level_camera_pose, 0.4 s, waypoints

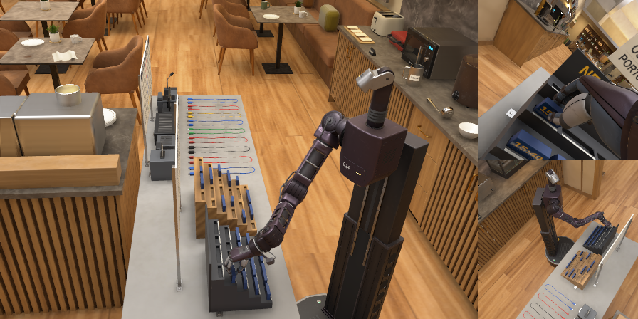R 27 1213 1129, -23 97 -5, -97 -23 -11, 8, tips 13 29 105, 20 50 105, 5 50 105, -8 36 47, -18 35 43. Base. Camera 1379, 2 54 84, 100 -4 0
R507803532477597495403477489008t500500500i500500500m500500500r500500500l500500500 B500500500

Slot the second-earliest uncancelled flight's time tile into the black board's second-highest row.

R507803532477597497403477489020t500493500i500507500m500507500r500499501l500500501
